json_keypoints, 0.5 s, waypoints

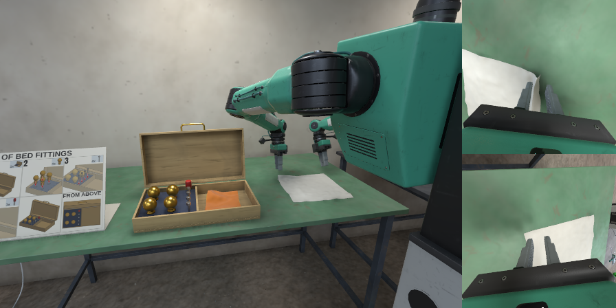R 634 -205 62, -46 2 -89, -88 6 46, 22. L 648 52 65, -21 1 -98, 98 -6 -21, 26. Base. Camera -374 549 494, 93 -22 -30, -24 -97 -2
{"right": {"points": [690.2, -207.1, 168.1, 652.9, -206.4, 52.2, 615.9, -203.8, 71.6]}, "left": {"points": [673.2, 50.8, 182.4, 670.8, 51.0, 60.2, 625.6, 53.7, 69.9]}, "base": [0.0, 0.0, 0.000]}

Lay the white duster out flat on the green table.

{"right": {"points": [667.0, -192.3, 238.3, 681.4, -204.6, 115.9, 629.2, -173.8, 121.8]}, "left": {"points": [534.1, 45.2, 242.6, 562.3, 57.4, 122.8, 507.0, 33.2, 122.5]}}
